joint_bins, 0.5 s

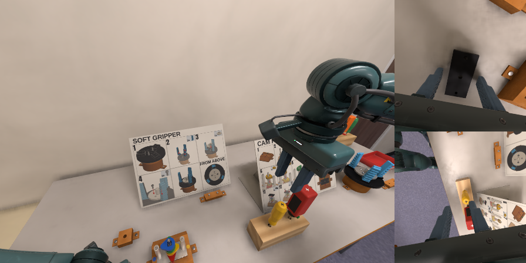R joints 114 68 -87 133 -66 101 -31, 302 -244 338, 1 0 -100, 99 16 1, 34. L joints 72 52 -121 135 -133 69 -63, 236 186 18, 1 0 -100, 37 -93 0, 64. Torso joints 496. Base. Head -8 32. Camera 118 -12 596, 84 -12 -53, -14 -99 0

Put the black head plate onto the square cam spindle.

128 128 128 128 128 128 128 78 128 126 125 126 126 125 129 149 128 128 128 128 128 128
